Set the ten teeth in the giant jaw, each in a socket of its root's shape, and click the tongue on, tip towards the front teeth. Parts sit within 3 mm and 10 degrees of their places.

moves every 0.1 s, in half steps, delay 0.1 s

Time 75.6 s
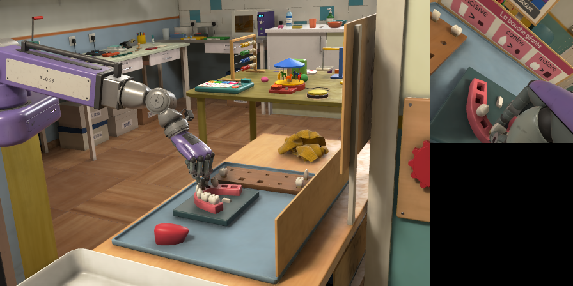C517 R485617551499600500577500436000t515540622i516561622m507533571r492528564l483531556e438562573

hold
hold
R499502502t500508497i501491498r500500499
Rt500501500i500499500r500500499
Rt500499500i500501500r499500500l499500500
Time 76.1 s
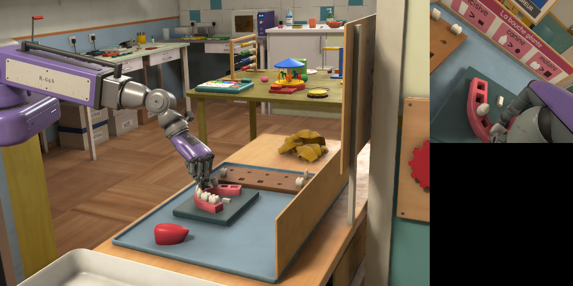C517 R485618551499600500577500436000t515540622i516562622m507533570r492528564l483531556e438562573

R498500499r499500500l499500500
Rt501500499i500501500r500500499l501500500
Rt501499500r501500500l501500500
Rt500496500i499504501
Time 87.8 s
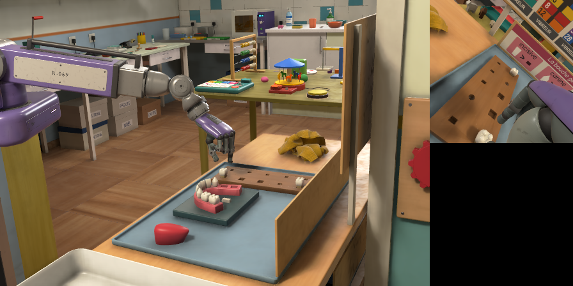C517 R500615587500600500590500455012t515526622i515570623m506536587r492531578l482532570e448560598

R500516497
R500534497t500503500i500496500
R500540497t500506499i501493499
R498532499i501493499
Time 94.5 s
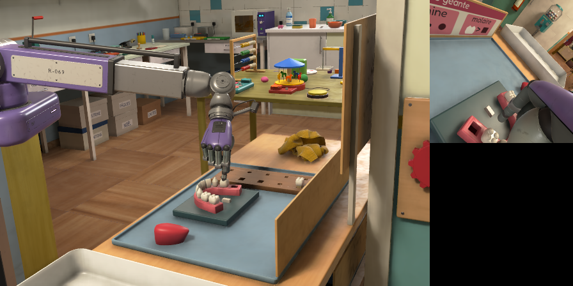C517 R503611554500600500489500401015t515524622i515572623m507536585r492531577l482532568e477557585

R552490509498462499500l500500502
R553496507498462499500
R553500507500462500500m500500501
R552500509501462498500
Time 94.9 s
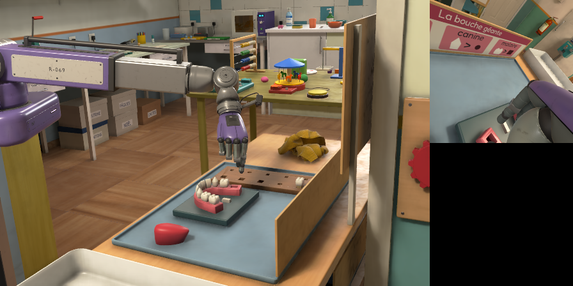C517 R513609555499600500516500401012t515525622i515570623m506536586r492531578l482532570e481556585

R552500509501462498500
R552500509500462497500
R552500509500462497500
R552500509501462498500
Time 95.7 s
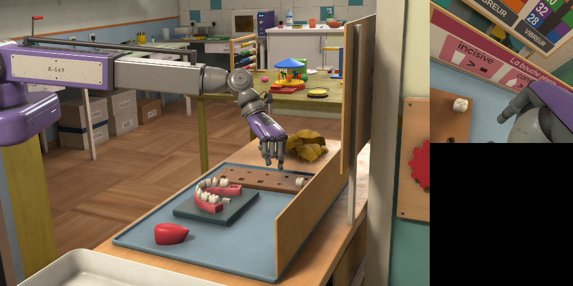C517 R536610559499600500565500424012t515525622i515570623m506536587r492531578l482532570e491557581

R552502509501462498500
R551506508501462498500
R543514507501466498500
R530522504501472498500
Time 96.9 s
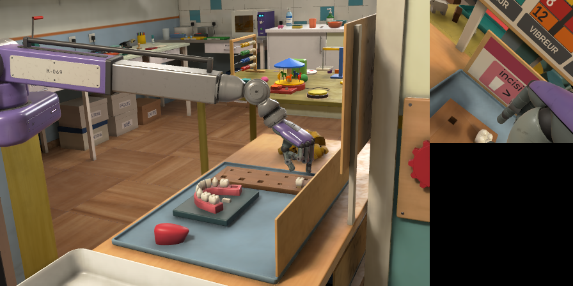C517 R550617562500600500589500454012t515525622i515570623m506536587r492531578l482532570e499564575

R498532499t499508500
R497520500t500505500i501495499
R497508500t500504500i500496499
Rt501503499m500500499
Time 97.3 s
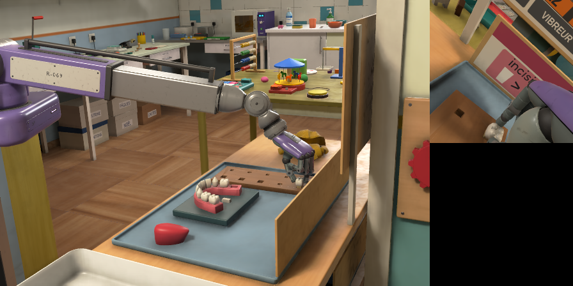C517 R551623562500600500589500454003t515531622i516563622m506536587r492531578l482532570e500568575

R498502499t501508497i501491498m500499497r500500497l501500498
Rt502514495i502485497m500498496r500499496l501499496
Rt502514495m500498496r500499496l502499496
Rm501498496r500499496l502499496
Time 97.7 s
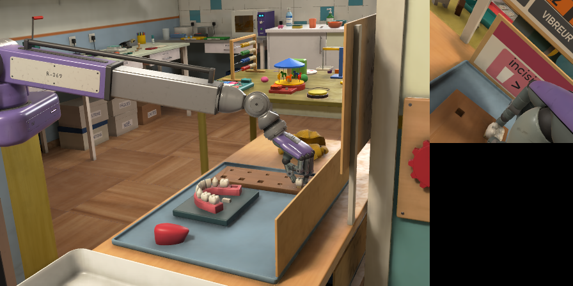C517 R551623561500600500589500454001t515532622i516562622m506535584r492530576l483531567e500568575

R497492500500502500500m501498496r500499496l501500496
R497476500500506500500m501499496r500499496l501499496
R496458499500516500500m500499496r500499496l501499496
R491444498500528500500m500499496r500499496l501500496
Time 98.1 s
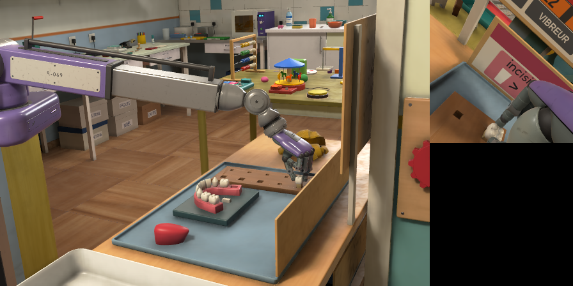C517 R550619562500600500587500450001t515531622i516561622m507533578r492529571l484530561e500565576

R484442497500536500500m500499496r500499496
R475446495500538500500m500499496r500499496
R465456492499540502500m500499496r500500496l500500498
R455468489499540502500
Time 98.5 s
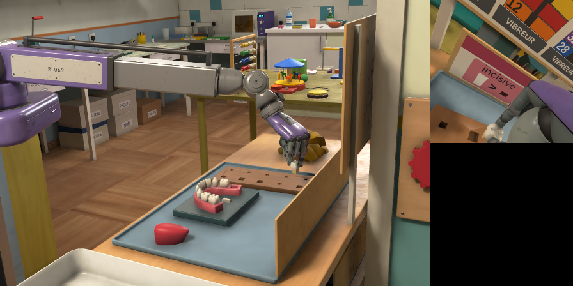C517 R546609561500600500570500429000t515531622i516560622m507532574r492528567l484530558e499556581

R446480487500540500500i502488497m500500497r500500497
R442490486500538500500
R440496488499540502500
R440498488499540502500m500501498r500501498l500501500
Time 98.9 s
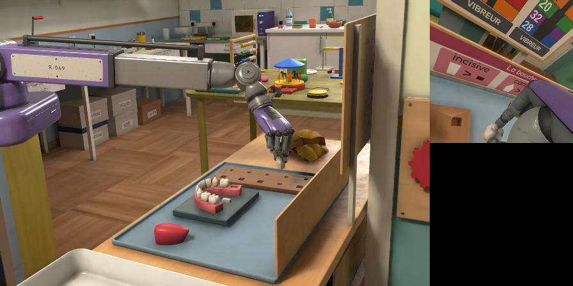C517 R536606558501600500551500414000t515531622i516560622m507532571r492528565l484530557e494554583

R440498488500540500500
R442498486500538500500
R442498486500540503500
R442500486500540503500
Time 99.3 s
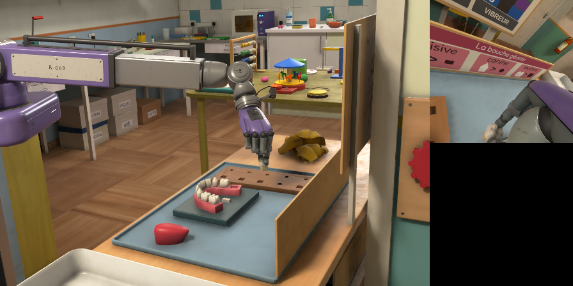C517 R523606556501600500521500402000t515531622i516560622m507532569r492529564l483531556e488553585

R440500488500540503500
R440500488500540500500
R443506487500540500500
R446516487502538501500
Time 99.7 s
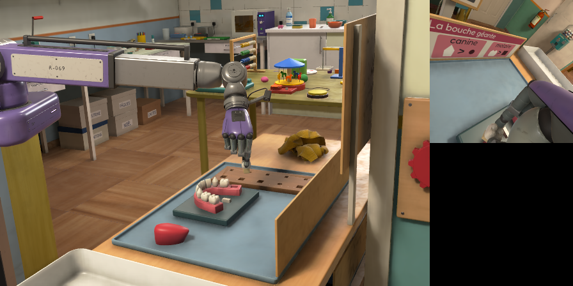C517 R511606553501600500493500400000t515531622i516560622m507532569r492529564l483531556e484554584

R459526490500532503500
R479534494500518503500
R494530498500508500500
R498516499500502500500
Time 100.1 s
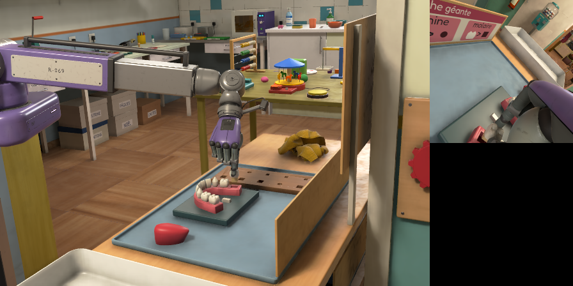C517 R506613552500600500477500403000t515531622i516560622m507532569r492529564l483531556e484559583

hold
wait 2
R497500497500502500500
R495502496
R495506496
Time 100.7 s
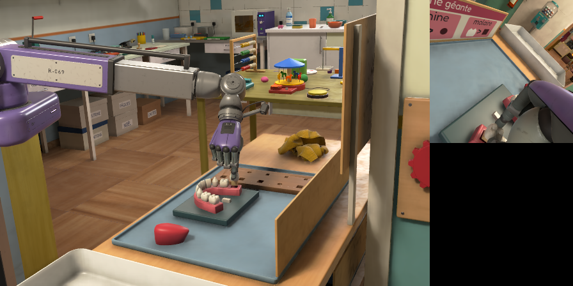C517 R506614552500600500476500403000t515531622i516560622m507532569r492529564l483531556e484560583

R497506497t503516494r499500498
R498506499
R498506499
R498508499t502515495
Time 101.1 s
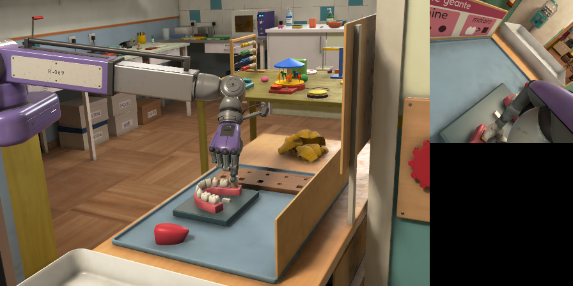C517 R506615551500600500476500403000t516531622i516561622m507532569r492529564l483531556e484561583

R498508499
R497508500
R497506500
hold
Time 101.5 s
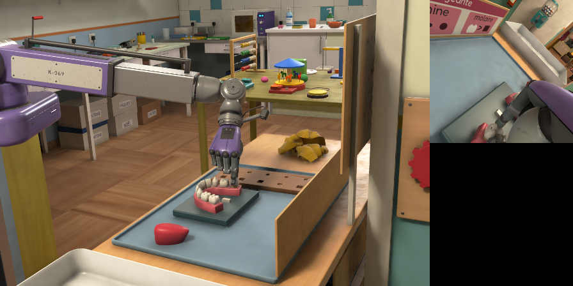C517 R506617551500600500476500403000t516531622i516561622m507532569r492529564l483531556e484563583

R498500499
hold
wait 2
Rt501508498i501494499r500500499
R498500499t499500500i500501500r500500501l501500500
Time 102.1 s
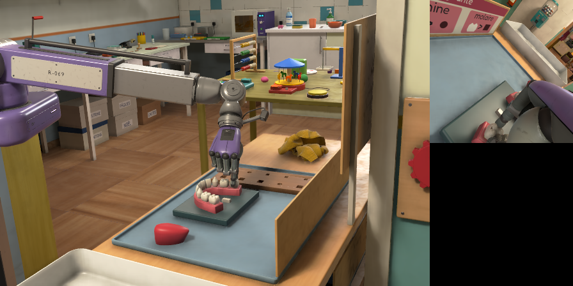C517 R506618551500600500476500403001t516531622i516561622m507532569r492529564l483531556e484563583

Rt500499500r499500500l499500500
Rr500500499l499500500
Rt501499500i500501500r500500499l500500501
Rm500500501r500500501
Rt500495500i499506501m500500502l501500502
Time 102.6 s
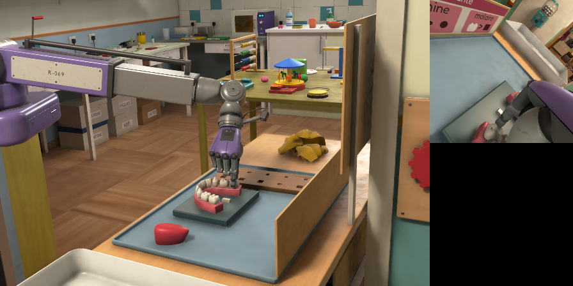C517 R506618551500600500476500403003t515529622i516562622m507532569r492529564l482531556e484563583

Rt500491500i499509501m500501508r500500503l501499505
Ri499510501m500501506r500502509l500499508
R498488499t500496500m499502510l500500506
R498472499t499500500i500503500m499502506r500501506l500501505
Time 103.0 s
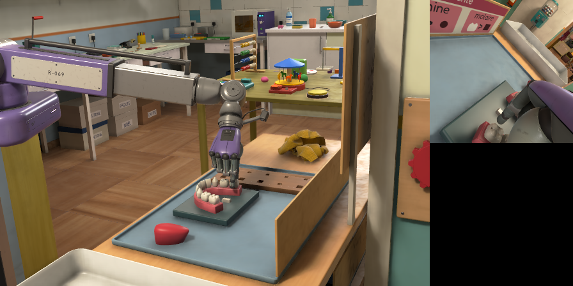C517 R506618551500600500476500403016t516521622i515572623m507533576r492529571l483530562e484563583

R489460486500498500500m499502505r499501505l500502507
R471456463500494500500t500504500i500498500m500501503
R452466438500490500500t500500499i500501500m500501503l499501505
R439484422500488500500t500496500i500505500m500501503
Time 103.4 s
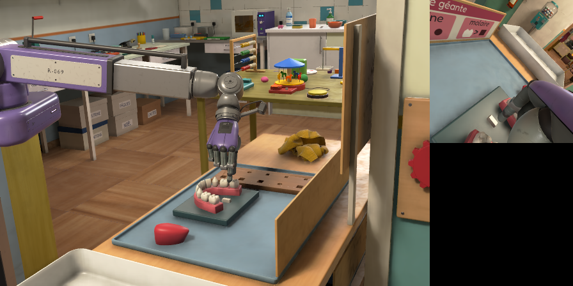C517 R502610547500600500479500402016t515523622i515572623m506535583r491531578l482532569e478556577

R433496414500488500500t500491500i500509500m500501503
R431500413500488500500
R431502413500488500500m500500502
R433502412498488499500
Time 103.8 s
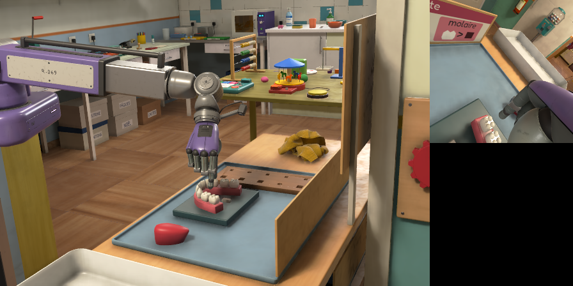C517 R489609529500600501488501401028t515515622i515580623m506536586r491531578l481532570e463556563

R434500413498488499500
R433500414498488499500
R435502416499490502500
R439506422499490502500
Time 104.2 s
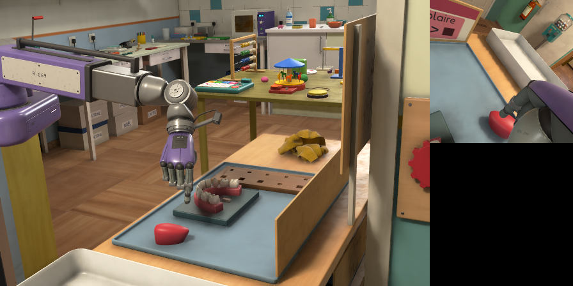C517 R475610512500600500496500400029t515514622i515581623m506536587r491531578l481532570e449556548

R454514439498492499500
R469520462498494499500
R485518483
R495510493
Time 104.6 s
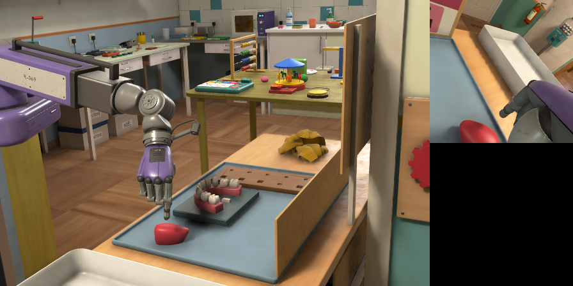C517 R467613501500600500501500400029t515514622i515581623m506536587r491531578l481532570e442558542

hold
hold
hold
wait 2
R499498502
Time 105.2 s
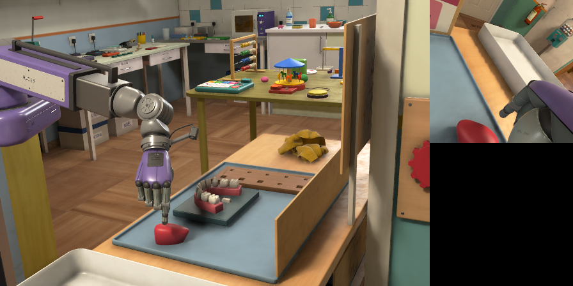C517 R467614500500600500502500400029t515514622i515581623m506536587r491531578l481532570e441560541

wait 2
R500504500
R500522500
R499542502t500503500i500502500
R499544502t500506500i500499500
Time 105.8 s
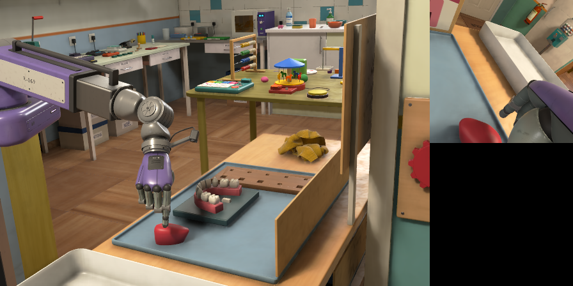C517 R467618500500600500502500400029t515515622i515581623m506536587r491531578l481532570e442563541

R500534500500502500500t500510500i500495500
R500522500t500509500i500491500
R500512500i500491500
Rt500492500i500493500
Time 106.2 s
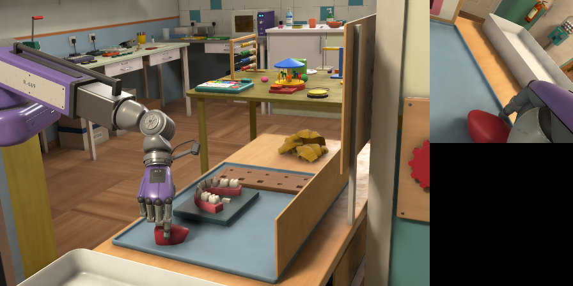C517 R467624500500600500501500400017t515524622i515575623m506536587r491531578l481532570e442568541

Rt500499499i500489499m500500499
Rt502517494i503474495m500499496r501499496l501500498
Rt504534487i506462487m500498496l502499496
Rt504538484i506461484m500498496r501499496
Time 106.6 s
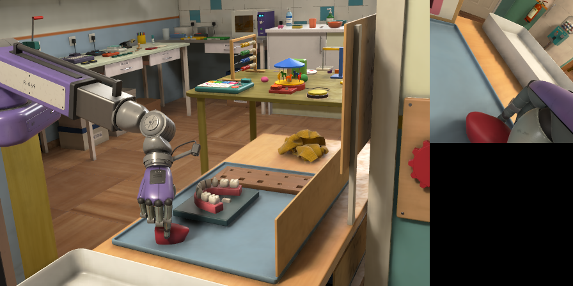C517 R467624500500600500501500400016t515520622i515569623m506535584r492530576l482532568e442568541

R499492502500494500500t504541482i507458482m500498496r500499496l502500496
R499480502500488500500i508458482m500498496r500499496l501500496
R500468500500478500500t505540482m500499496r500499496
R500464500500468500500m500499496r500499496l501499496
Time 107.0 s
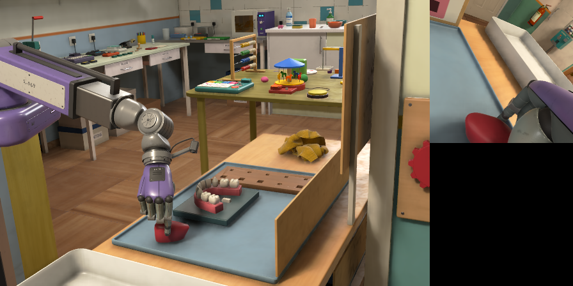C517 R467621500500600500509500400014t514521622i515568623m506533580r492529572l483531563e440565541

R500464503500462500500m501499496r500499496l501500496
R502464504500460500500m501499496r500499496
R505464507501460498500m500499496r500499496l500500498
R507466511501460498500m500499496r500500496l500500498
